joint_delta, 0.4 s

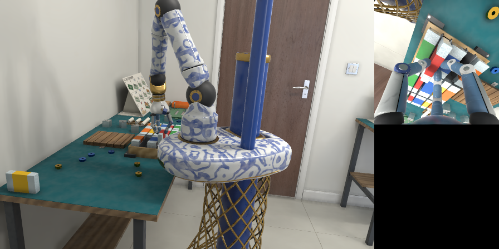R joints 50 23 -32 137 17 27 -60, 96 -296 921, -8 4 -100, 81 -58 -9, 19, tips 0 -22 147, 13 9 146, -12 9 146. Torso joints 590. Base. Camera 585 916 1342, -44 -85 -28, -89 45 5

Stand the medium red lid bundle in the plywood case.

R543543547502541453465485t500511496i500495499m503492497 B500500500
